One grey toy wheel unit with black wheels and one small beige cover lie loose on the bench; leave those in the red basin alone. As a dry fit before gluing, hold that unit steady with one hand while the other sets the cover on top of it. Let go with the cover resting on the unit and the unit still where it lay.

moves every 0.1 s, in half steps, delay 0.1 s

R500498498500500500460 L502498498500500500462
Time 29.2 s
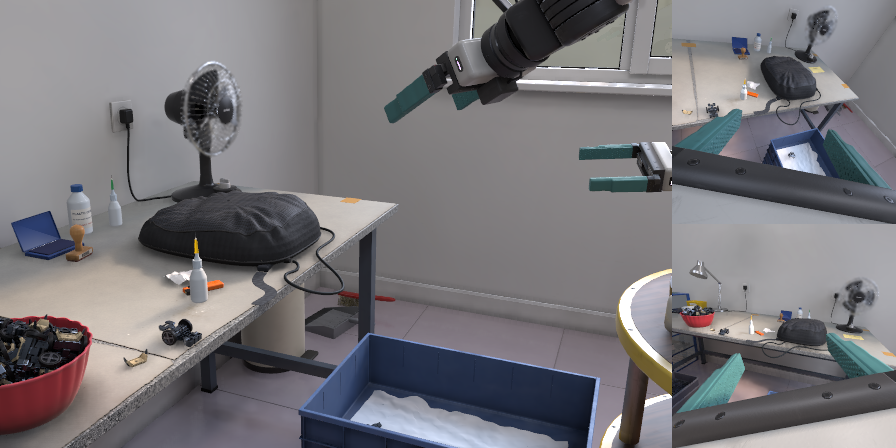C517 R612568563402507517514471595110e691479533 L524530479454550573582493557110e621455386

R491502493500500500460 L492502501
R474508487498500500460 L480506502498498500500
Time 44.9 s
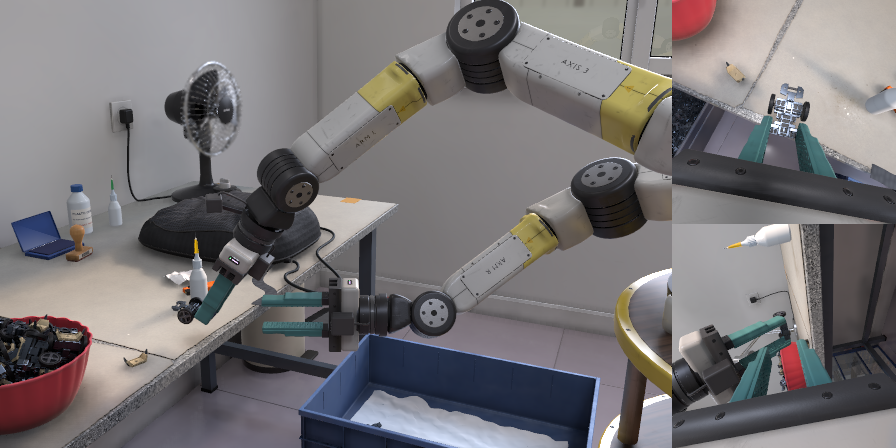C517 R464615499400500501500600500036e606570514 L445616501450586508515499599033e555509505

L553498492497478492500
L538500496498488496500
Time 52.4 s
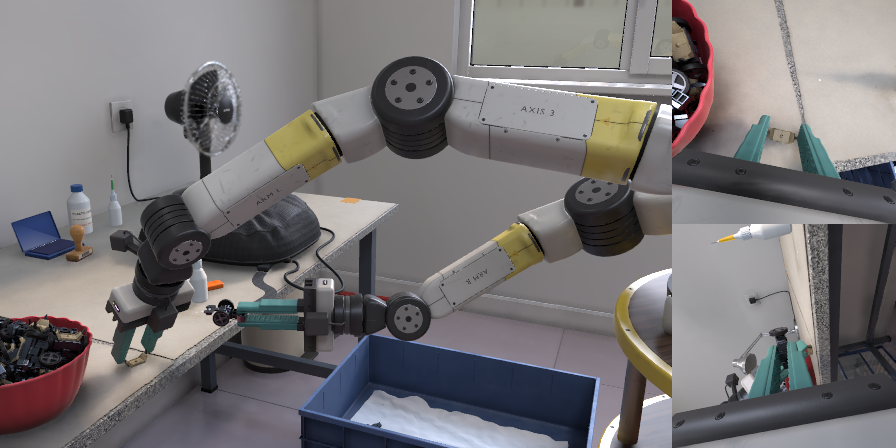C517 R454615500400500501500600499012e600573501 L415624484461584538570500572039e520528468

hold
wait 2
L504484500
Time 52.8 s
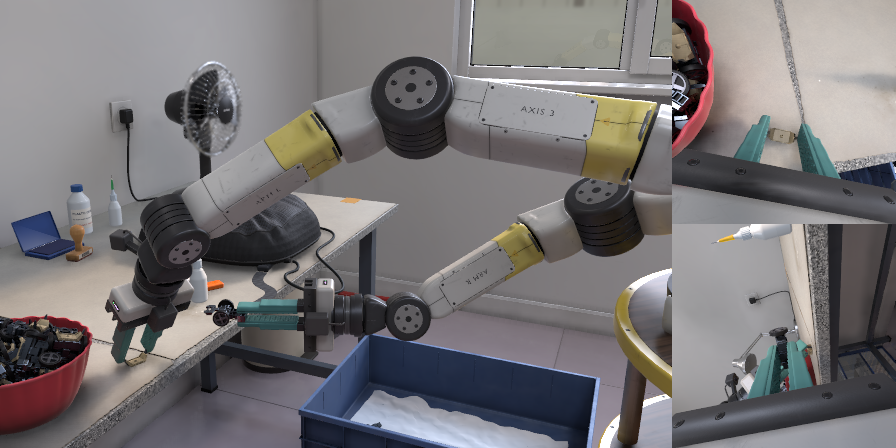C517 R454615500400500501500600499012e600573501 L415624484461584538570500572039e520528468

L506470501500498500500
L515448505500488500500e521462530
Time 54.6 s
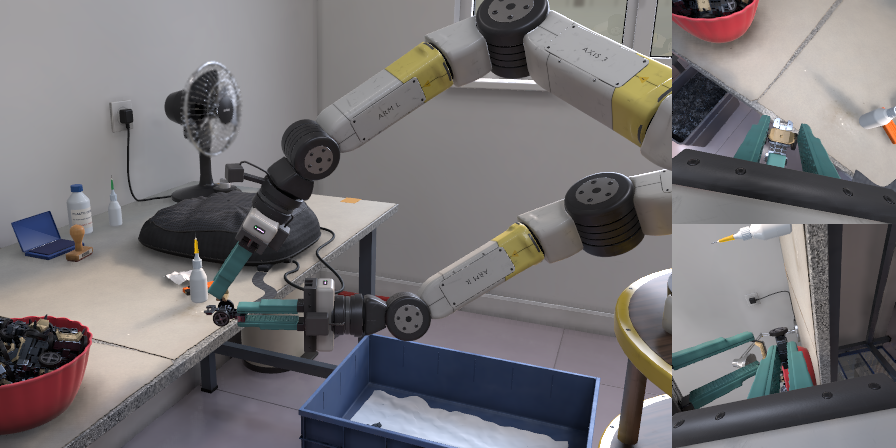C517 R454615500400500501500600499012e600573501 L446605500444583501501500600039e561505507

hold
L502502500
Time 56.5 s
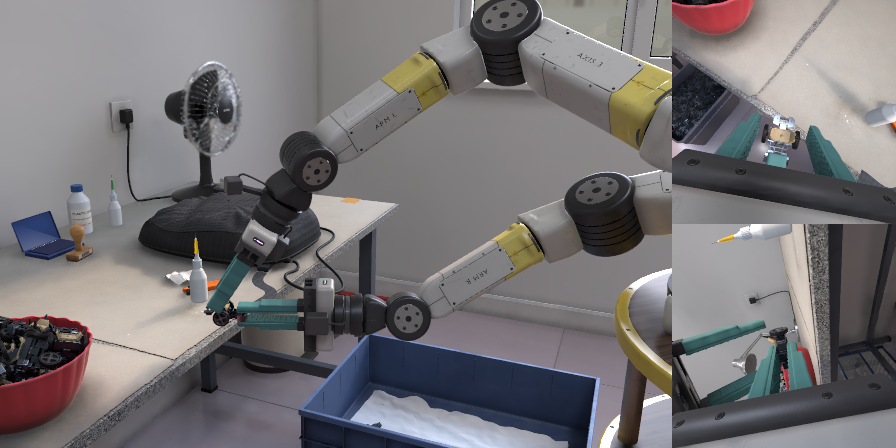C517 R454615500400500501500600499012e600573501 L446609500445584500501500600062e559508507

L516498498502502498500
L526498497501500494500
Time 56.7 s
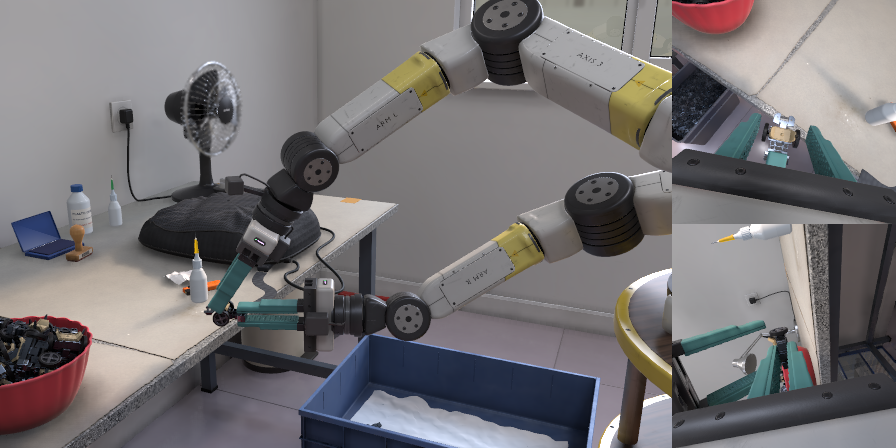C517 R454615500400500501500600499012e600573501 L447610500446584501502500600062e560506507

L532502497499500492500e511506509
L534510498499500492500e509510511
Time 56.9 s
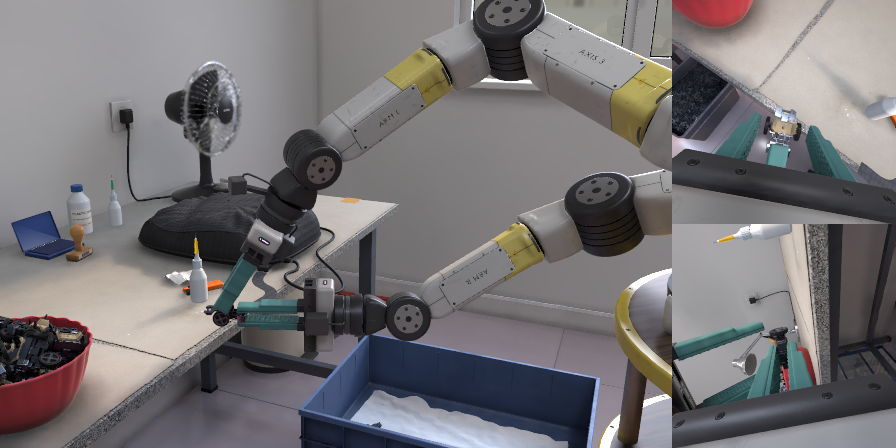C517 R454615500400500501500600499012e600573501 L451610500449586501502500600062e561506508

L530516497499500492500
L520518498499500492500
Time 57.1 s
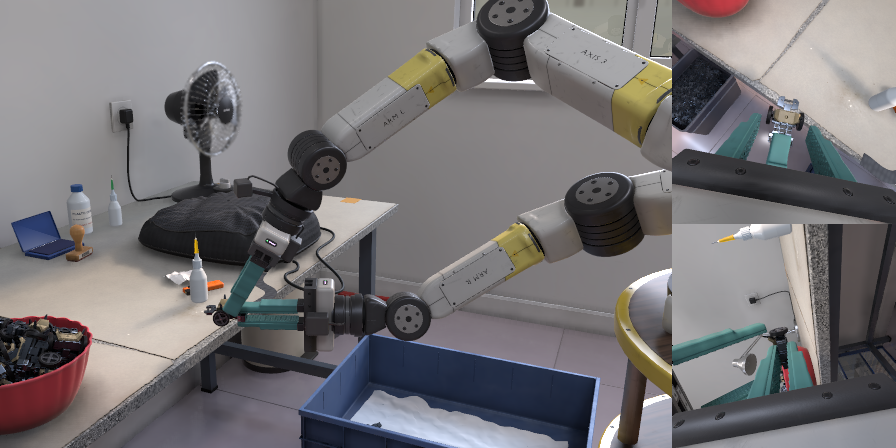C517 R454615500400500501500600499012e600573501 L454612500451587501502500600062e562506508

L512518499
L508514497502500498500
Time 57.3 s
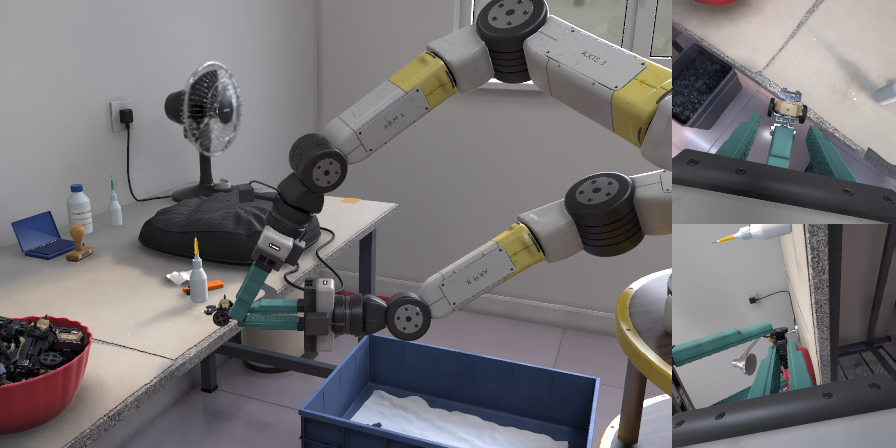C517 R454615500400500501500600499012e600573501 L455614500453588500502501600062e562507509

L504506498
L502500498
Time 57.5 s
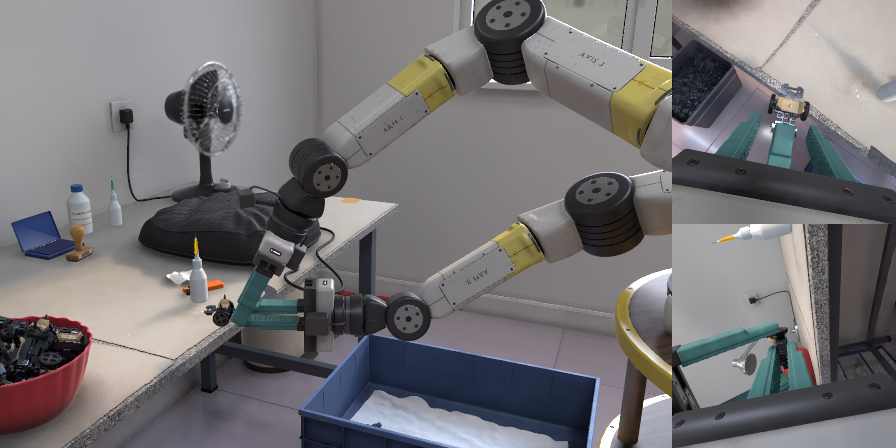C517 R454616500400500501500600499012e600573501 L455615499453588501502500600062e561507508

hold
L502498500500500500466
hold
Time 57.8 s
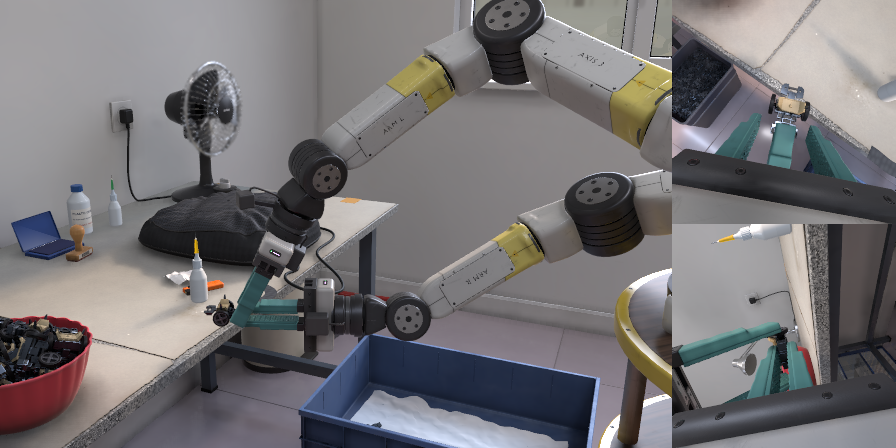C517 R454615500400500501500600499012e600573501 L455615499453589501502500600062e561508508

hold
hold
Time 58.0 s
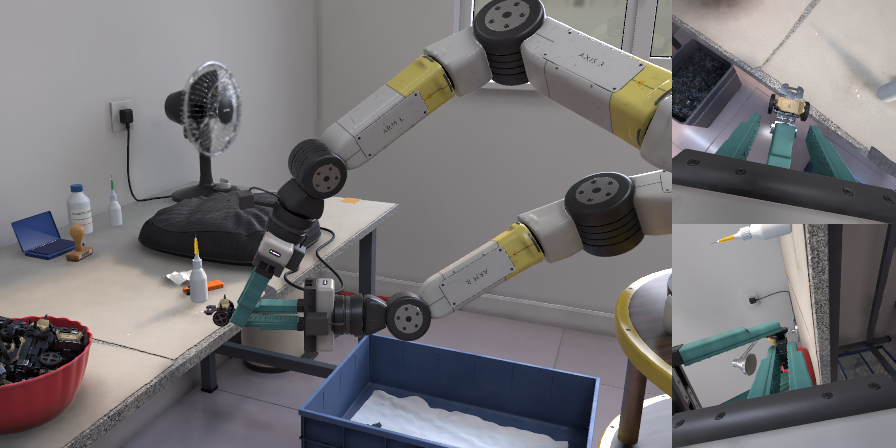C517 R454615500400500501500600499012e600573501 L455615500454589501502500600062e561508508

hold
hold
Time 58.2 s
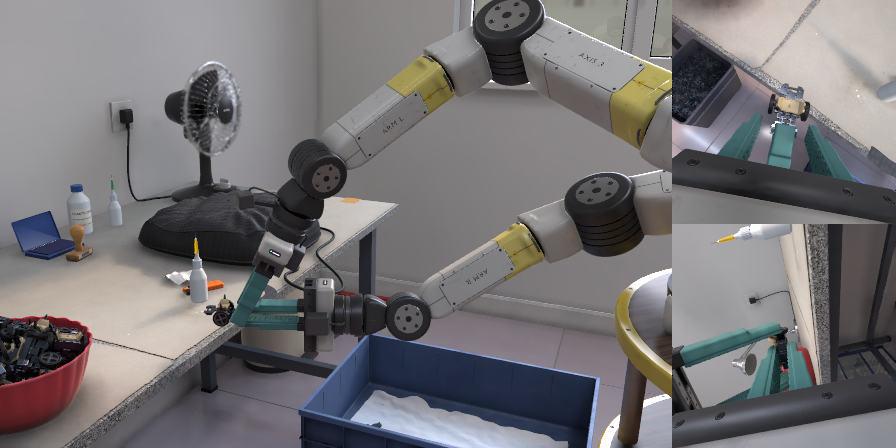C517 R454615500400500501500600499012e600573501 L455615500454589501502500600037e561508508

hold
hold
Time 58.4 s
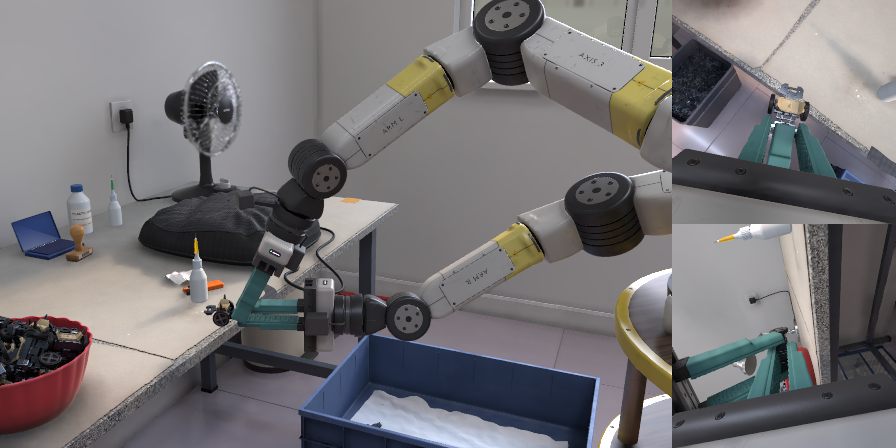C517 R454615500400500501500600499012e600573501 L455615500454589501502500600033e561508508

hold
hold
R504496500500500500524
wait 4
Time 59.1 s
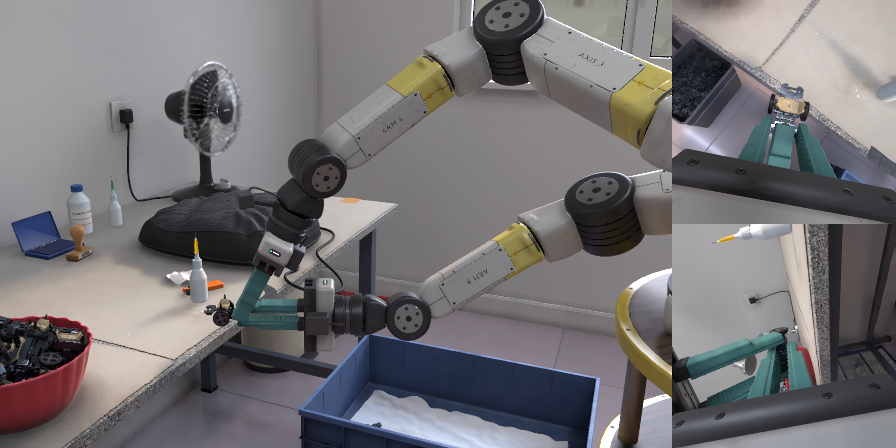C517 R454615500400500501500600499028e600573501 L455615500454589501502500600033e561508508

hold
R508498497
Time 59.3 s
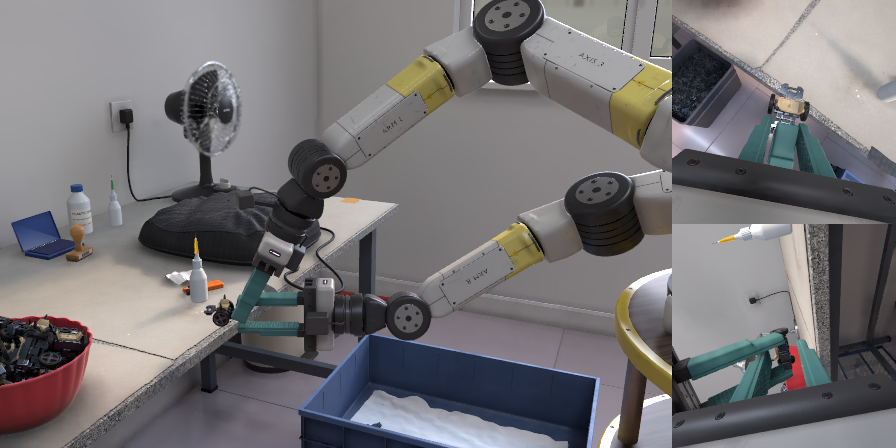C517 R454615500400500501500600499036e600573501 L455615500454589501502500600033e561508508

R518498496
R536496498
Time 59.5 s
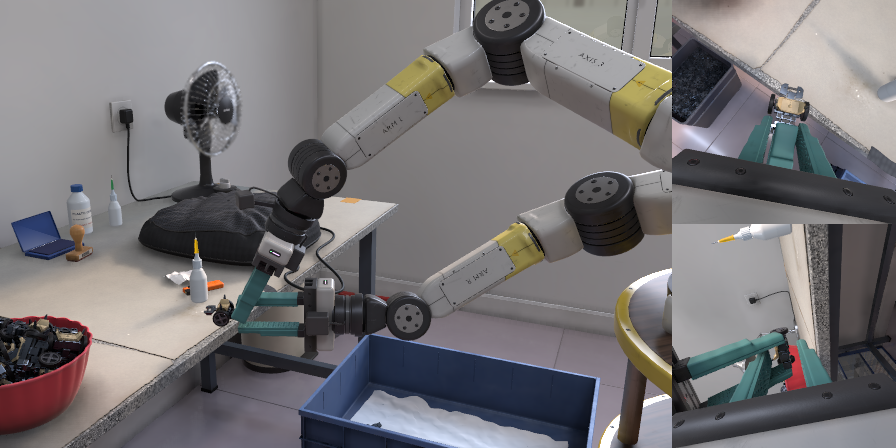C517 R455616500400500501500600499036e601573503 L455615500454589501502500600033e561508508

R559496502 L498496498
R573498504 L488496499
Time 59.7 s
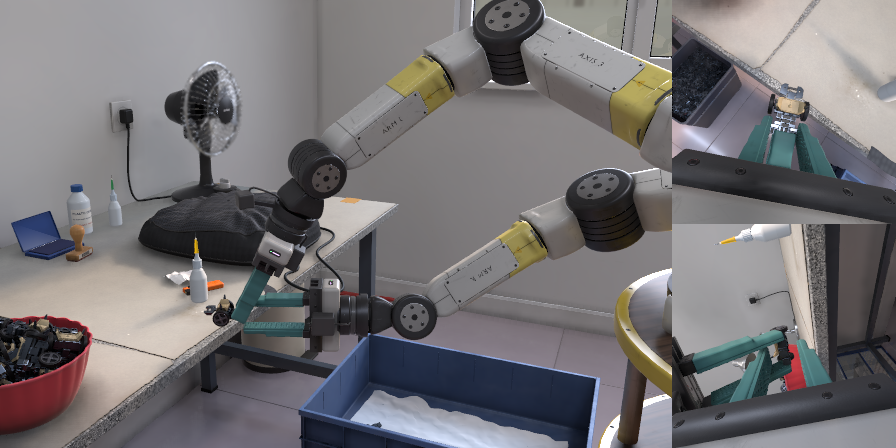C517 R459615500400500501500600499036e605571511 L455615500454589501502500600033e561508508

R581500506 L478498498500504502500
R585500507 L470500499500510504500
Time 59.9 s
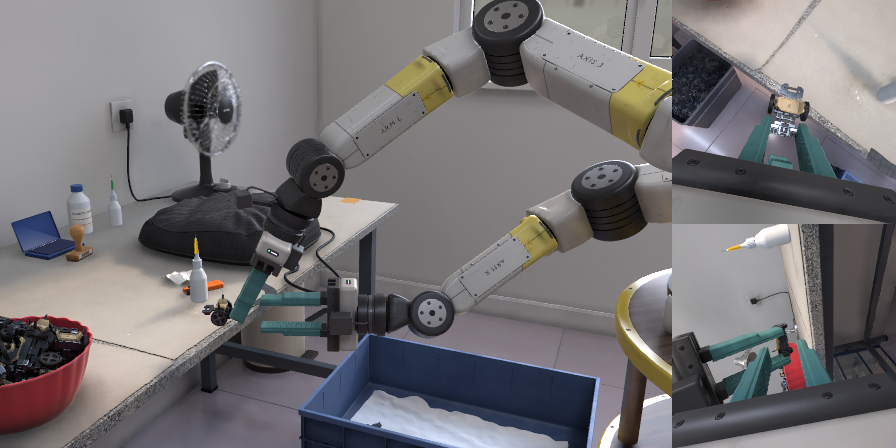C517 R468616501400500502500600499036e611570520 L453615500454589501502500600033e559509507

R586500513 L464498502501518506500
R578502514 L460500502503524508500
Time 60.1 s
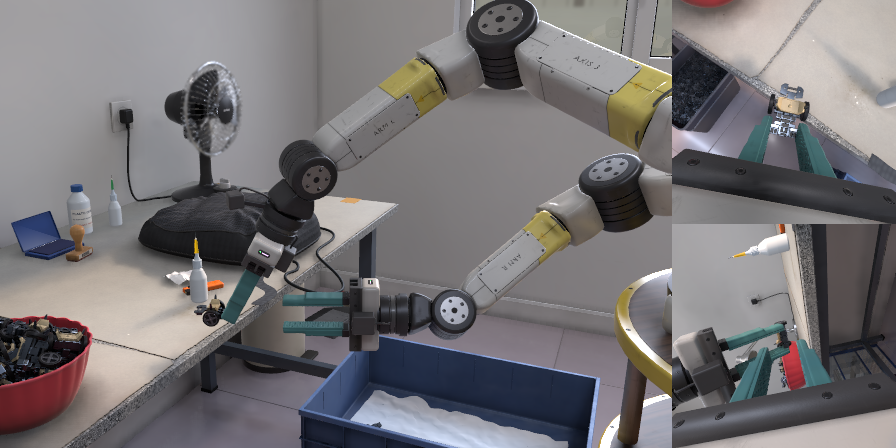C517 R477616502400500502500600499036e617569527 L449616500452588503507500600033e555509505

R570502515 L458502502503528510500e451498459
R556500512 L458506500503530510500e452504461
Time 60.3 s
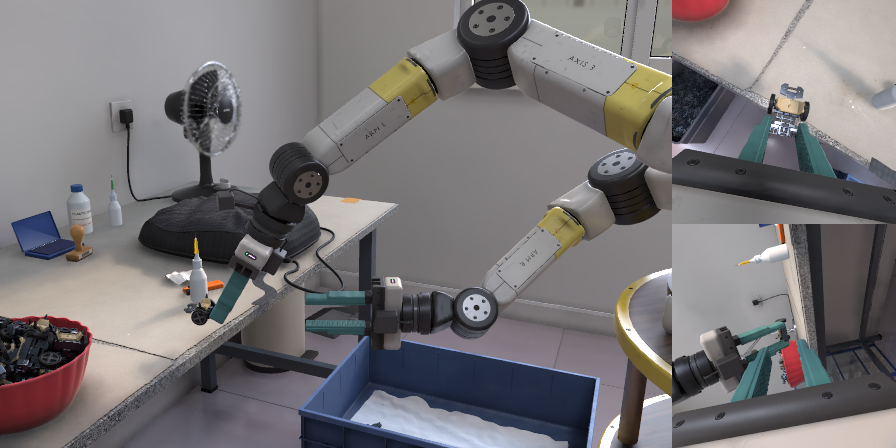C517 R485616503400500502500600499036e623568532 L444616500450586509517500599033e550508500

R537500510 L462512502503528510500
R519500504 L468518501503524508500
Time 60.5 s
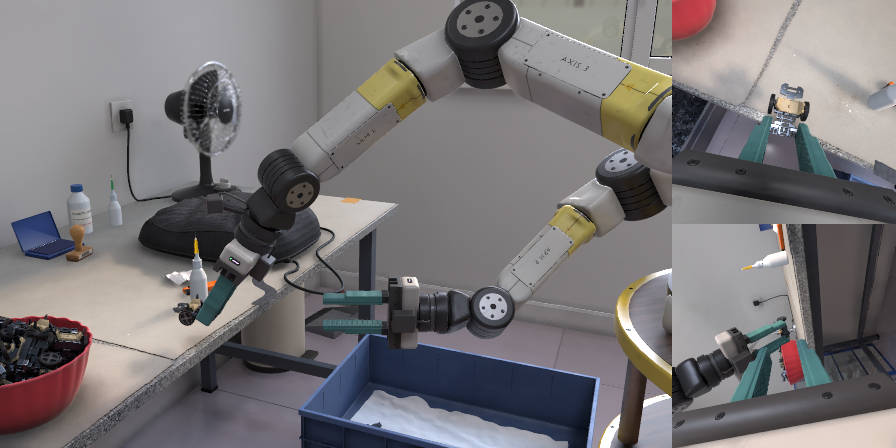C517 R491617505400500501500600499036e626568535 L439617500449585515528500596033e545509496

L478522500503518506500
L488524499502512504500
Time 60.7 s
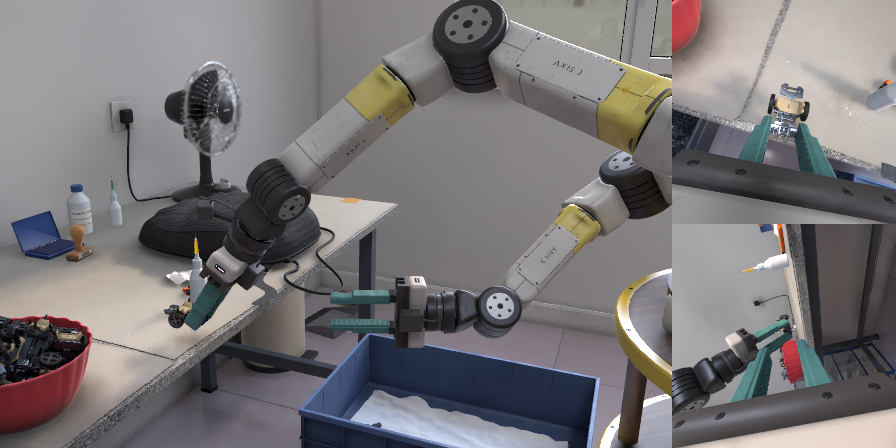C517 R492617505400500501500600499036e627568535 L436620501448583520536500593033e541511493

L494522499
L498520498
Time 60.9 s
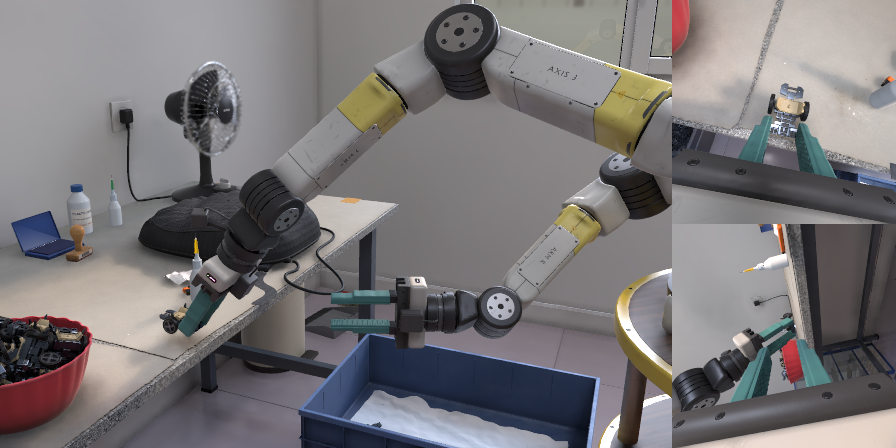C517 R492617505400500501500600499036e627568535 L434623501448583522539500592033e540513492

L500514500
L502510498
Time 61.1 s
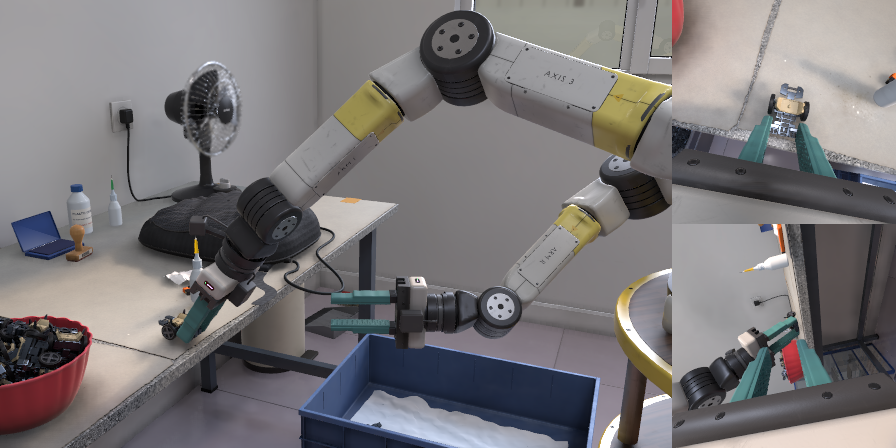C517 R492617505400500501500600499036e627568535 L434625501448582522539500592033e539515492

L502506498
hold
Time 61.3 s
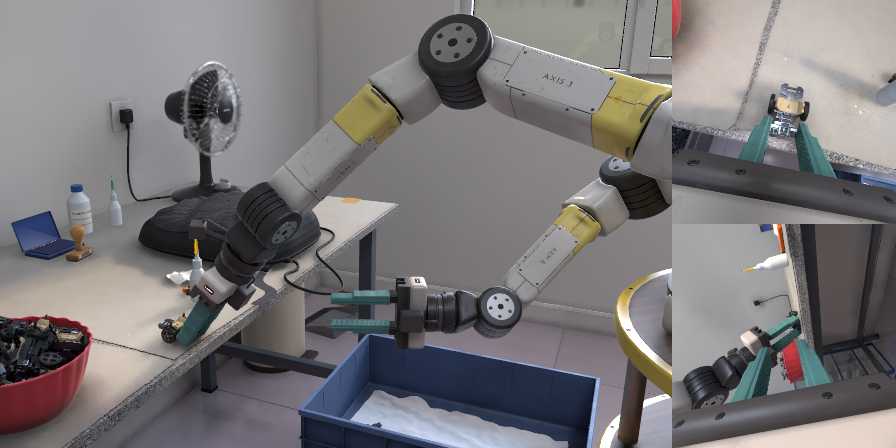C517 R492617505400500501500600499036e627568535 L434626501448582522539500592033e539516492

hold
L504498500
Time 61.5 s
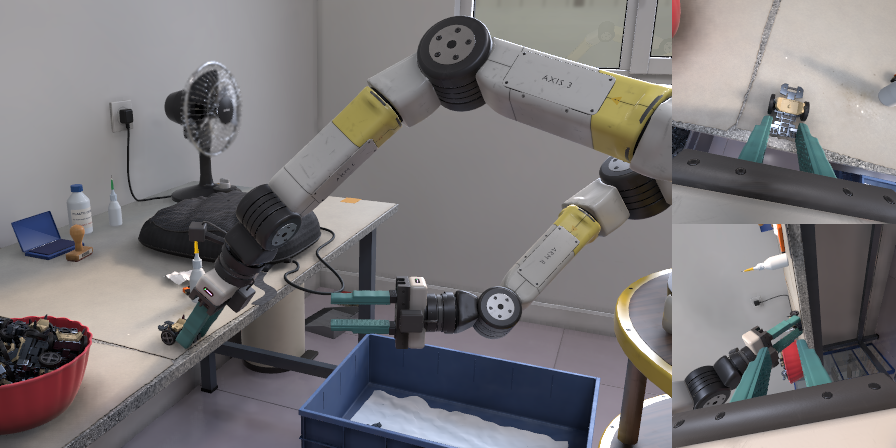C517 R492617505400500501500600499036e627568535 L434626501448582522539500592033e539516492

hold
hold
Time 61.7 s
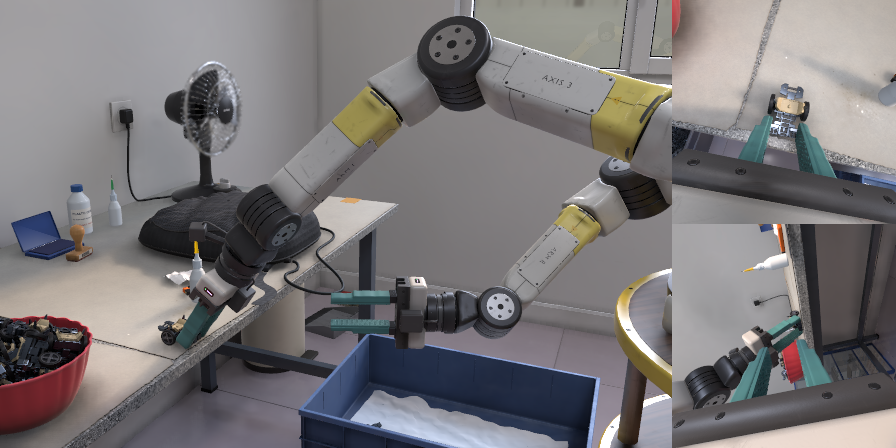C517 R492617505400500501500600499036e627568535 L434626501448582522539500592033e539516492

hold
hold
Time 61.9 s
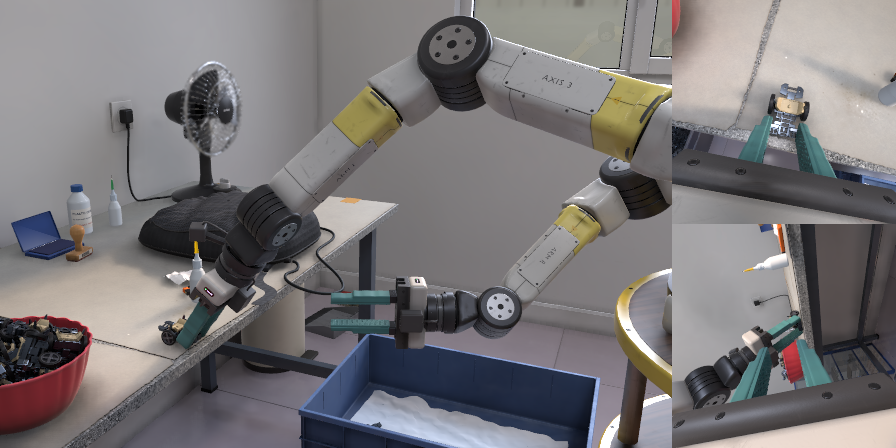C517 R492617505400500501500600499036e627568535 L434626501448582522539500592033e539516492

L502498498500500500521
hold
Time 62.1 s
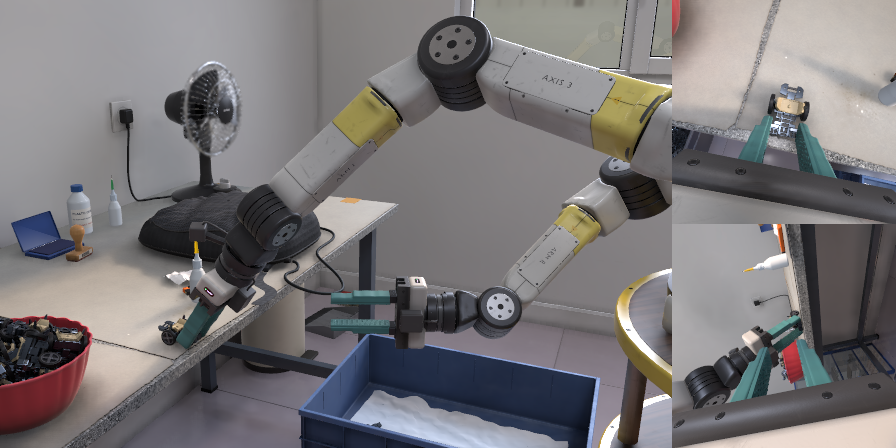C517 R492617505400500501500600499036e627568535 L434626501448582522539499592033e539516492

hold
hold
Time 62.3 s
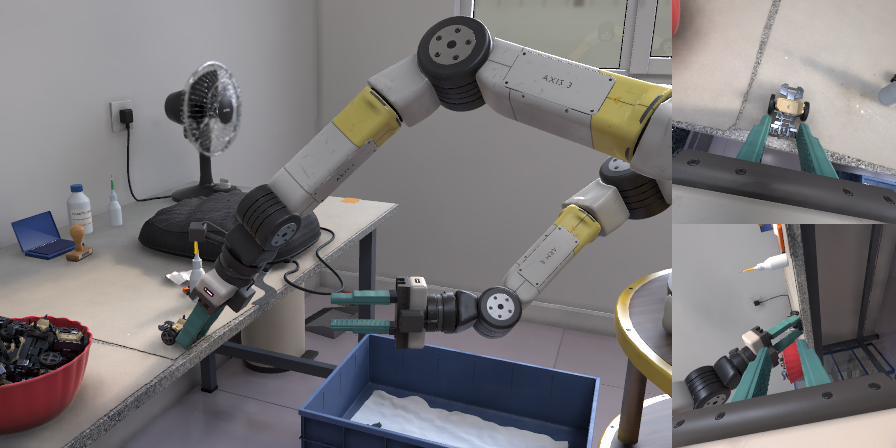C517 R492617505400500501500600499036e627568535 L434627501448582522539500592054e539516492

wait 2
L504496498
L508490497
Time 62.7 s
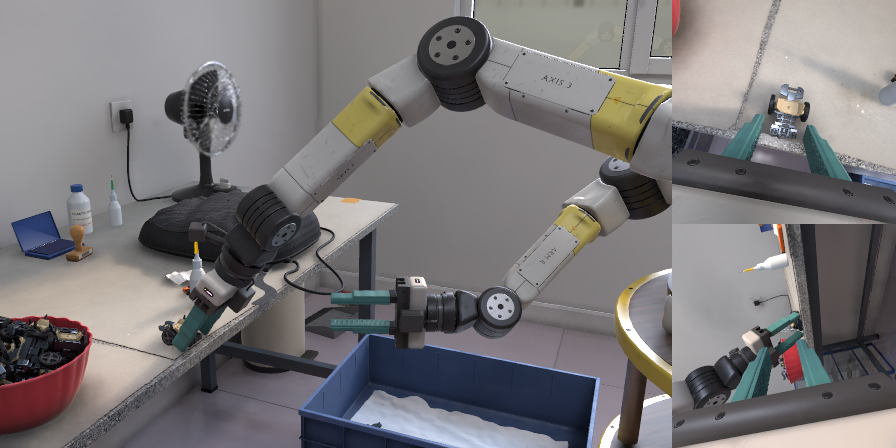C517 R492617505400500501500600499036e627568535 L434627501448582522539500592054e539516492

L514480495
L519466490
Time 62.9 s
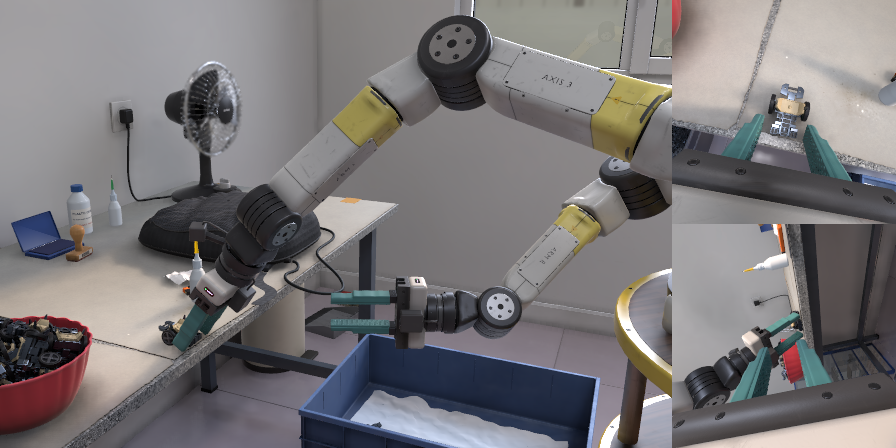C517 R492617505400500501500600499036e627568535 L435625500448582522539500592054e539514492

L523454486500500502500e521464504
L526442481500500504500e524454501
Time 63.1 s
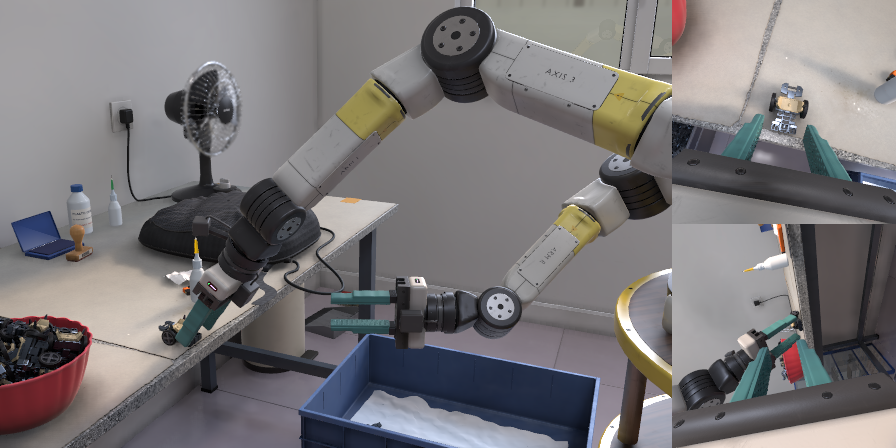C517 R492617505400500501500600499036e627568535 L436621499448582522539500592054e542509492

L526434477500500504500e526448495
L521430474503500506500e525448493
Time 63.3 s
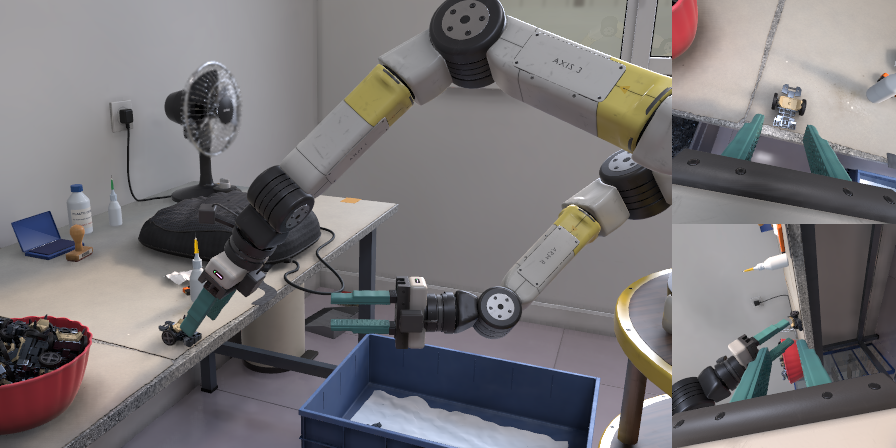C517 R492617505400500501500600499036e627568535 L439615497446581523539500592054e545502492

L519432472503500510500
L518436476503500510500
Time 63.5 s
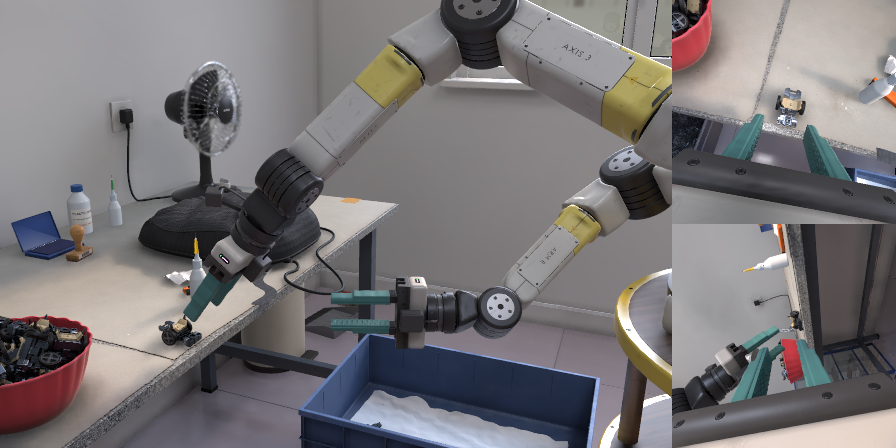C517 R492617505400500501500600499036e627568535 L441607494444580524539500592054e548496491

L514444478503500506500
L508460483502500504500
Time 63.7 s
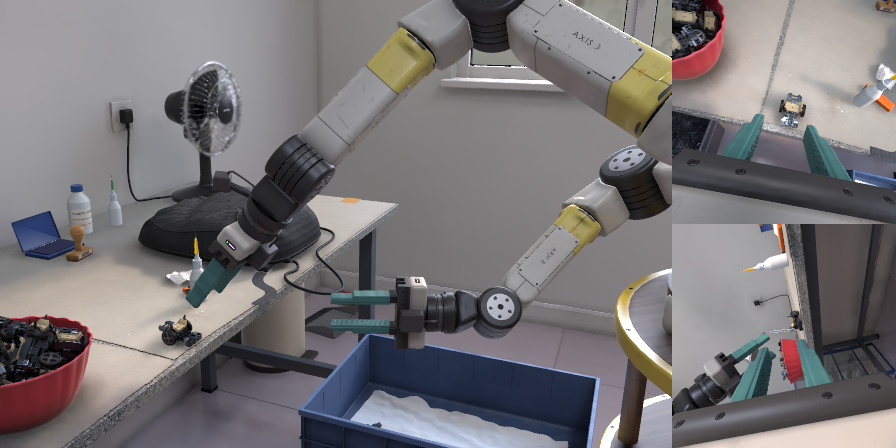C517 R492617505400500501500600499036e627568535 L443601492441577524539500592054e550491489

L505476487
L504488496
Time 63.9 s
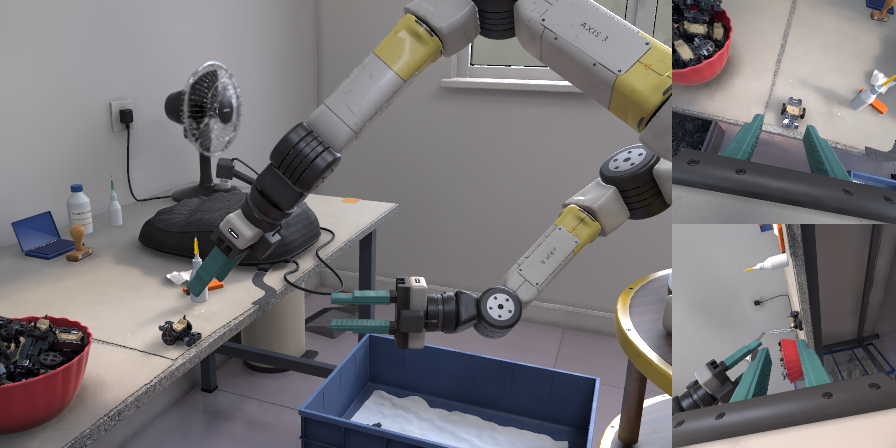C517 R492617505400500501500600499036e627568535 L443597490441576525539500592054e551489488

hold
hold
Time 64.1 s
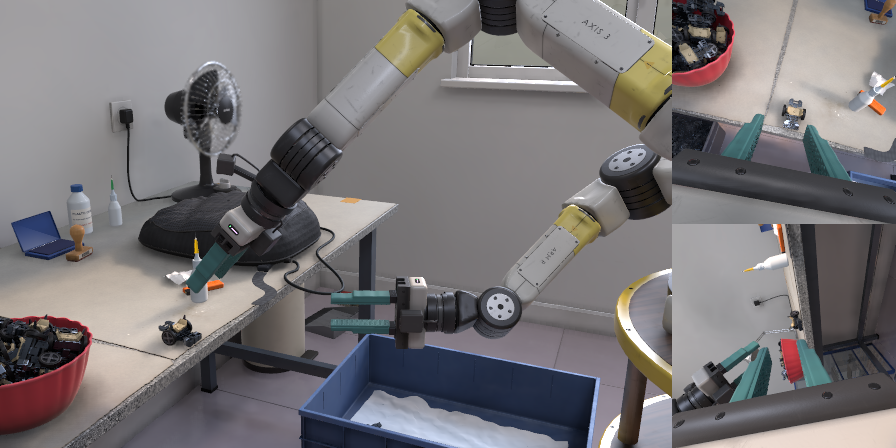C517 R492617505400500501500600499036e627568535 L443596490441576525539500592054e551489488

hold
hold
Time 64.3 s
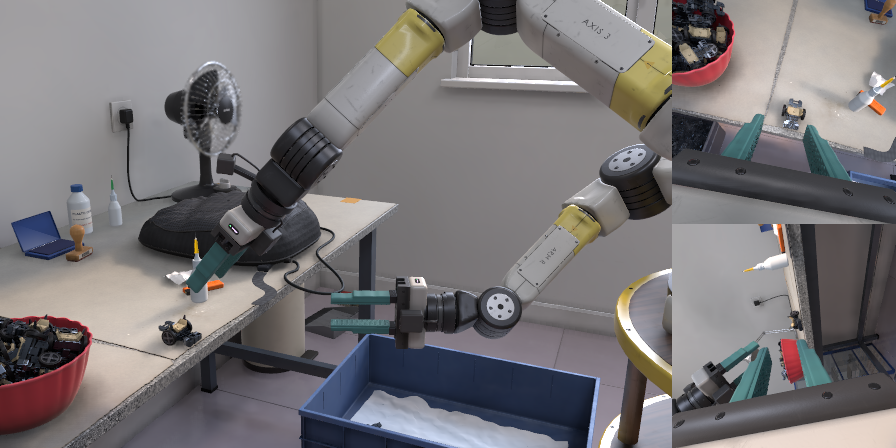C517 R492617505400500501500600499036e627568535 L443596490441577525539500592054e551489488

hold
hold
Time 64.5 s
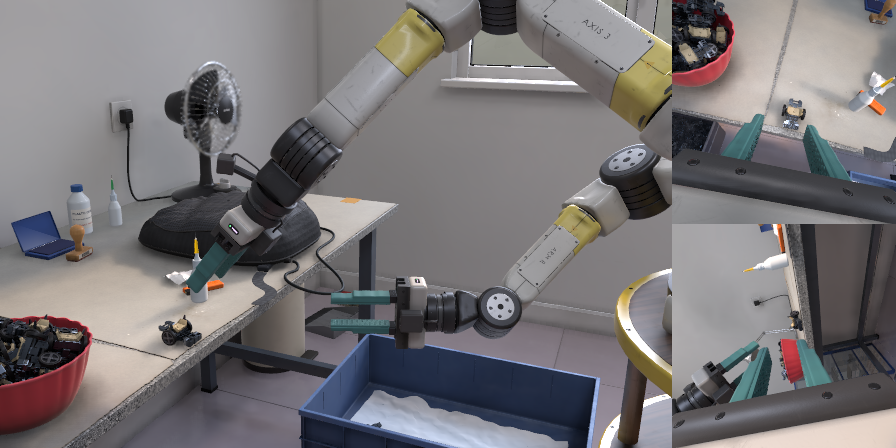C517 R492617505400500501500600499036e627568535 L443597490441577525539500592054e551489488

hold
hold
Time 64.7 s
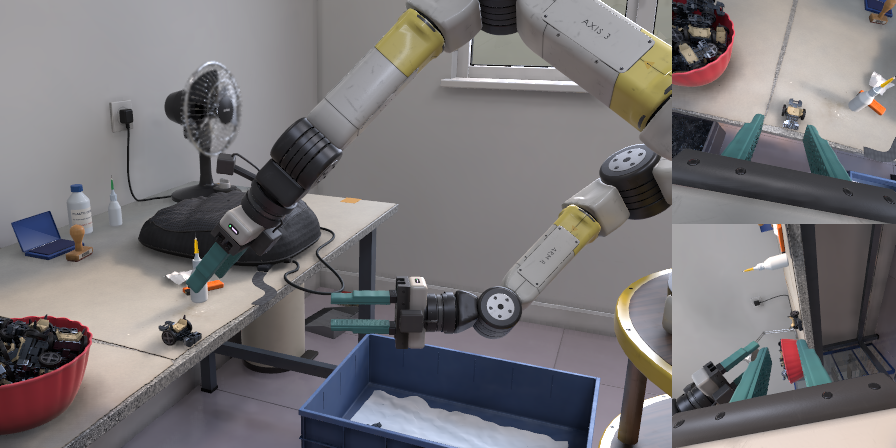C517 R492617505400500501500600499036e627568535 L443597490441577525539500592054e551489488

hold
